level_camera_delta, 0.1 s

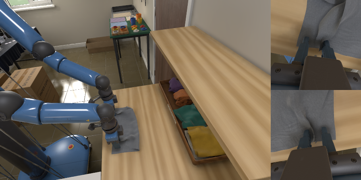R -140 651 378, 6 100 0, 8 -1 -100, 28. L -185 653 581, 6 100 2, 23 0 -97, 33. Base. Camera 668, -5 65 76, 100 8 0

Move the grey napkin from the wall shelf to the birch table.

R500501499500500500500 L500501504500500500507 B500500500
